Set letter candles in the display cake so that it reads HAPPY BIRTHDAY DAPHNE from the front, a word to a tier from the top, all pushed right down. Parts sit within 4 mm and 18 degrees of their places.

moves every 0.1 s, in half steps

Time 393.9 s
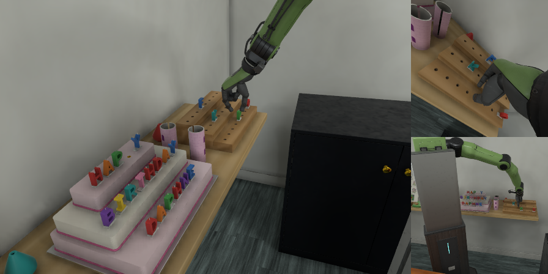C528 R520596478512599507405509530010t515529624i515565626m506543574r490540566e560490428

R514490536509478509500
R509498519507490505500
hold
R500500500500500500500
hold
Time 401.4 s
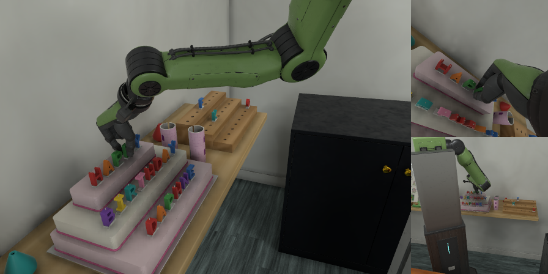C528 R450583391506598517409499541003t515533625i516557626m506545565r490543557e541533394

R500496500t500496500i499504500
R500492500t500493500i499510500m500498503r500499504
R498472499502504501500t500495500i499508500m500499505r500499505
R504448498502510501500m500501504r500499505
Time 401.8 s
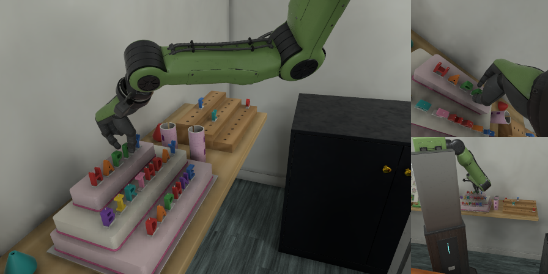C528 R450578391506598517410498543013t515527625i515566626m506543569r490542562e541533395

R526424487503512500500m500501504r500499504
R554410475503514500500m500500502r500499503
R577410466503512500500m500500502r500499502
R588420462501512498500m500500502
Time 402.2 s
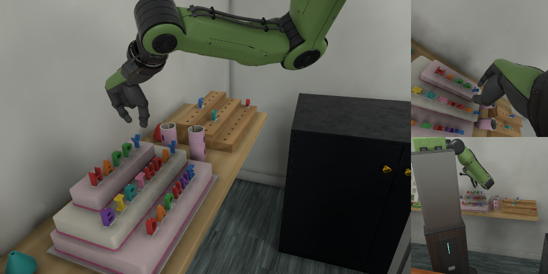C528 R463560386507598518414497551014t515526624i515567626m507544571r490540565e543529400

R579436467500510497500t500501500r500500501
R556456476498506499500m500500502
R529478486
hold
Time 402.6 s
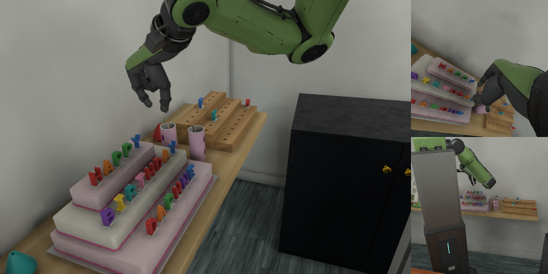C528 R474551382508598517416497555013t515527624i515567626m507544574r490541566e547527403

hold
hold
Rt500497500i500503500
Rt500488500i500511500
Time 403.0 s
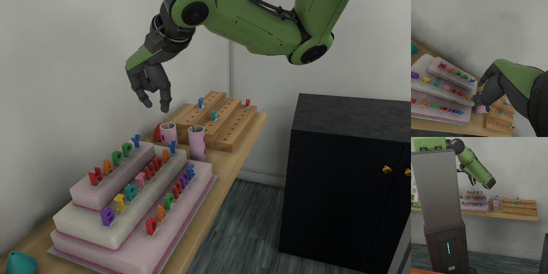C528 R473552382508598517416497555016t515525625i515569626m507544574r490541566e547527403

Rt500483500i500517500
hold
hold
R500500500500500500500
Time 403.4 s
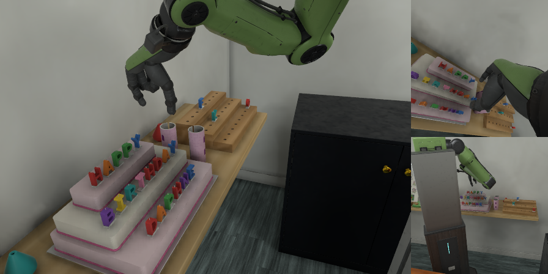C528 R473552382508598517416497555039t515510625i515584626m507544574r490541566e547527403

hold
hold
hold
hold
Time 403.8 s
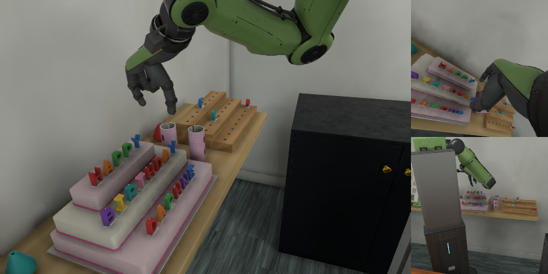C528 R473552382508598517416497555040t515510625i515584626m507544574r490541566e547527403

hold
hold
hold
hold
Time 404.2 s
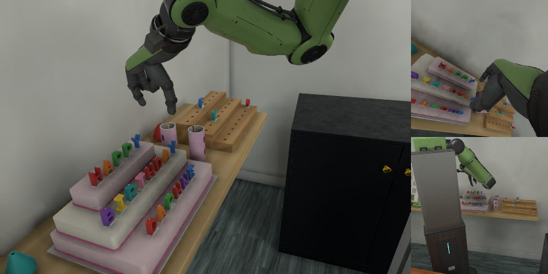C528 R473552382508598517416497555040t515510625i515584626m507544574r490541566e547527403

done
